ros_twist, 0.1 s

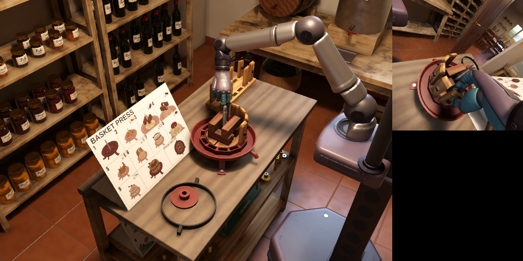R 533 185 170, -2 1 -100, -56 83 2, 9, tips 15 35 124, 23 59 125, 6 58 125, -10 43 56, -22 41 51. Base. Camera -141 1279 1119, 46 -61 -65, -80 -60 0

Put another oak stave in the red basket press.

twist: {linear: {x: 0.000, y: 0.000, z: 0.000}, angular: {x: 0.00, y: 0.00, z: 0.00}}
gripper: {position: 0.000}
thumb: {thumb_x: -0.005, thumb_y: -0.144, thumb_z: 0.047}
index: {index_x: 0.015, index_y: 0.073, index_z: 0.018}
middle: {middle_x: 0.002, middle_y: 0.075, middle_z: 0.026}
ring: {ring_x: 0.000, ring_y: 0.000, ring_z: 0.000}
little: {little_x: 0.000, little_y: 0.000, little_z: 0.000}
cmd_vel: {linear: {x: 0.000, y: 0.000}, angular: {z: 0.00}}
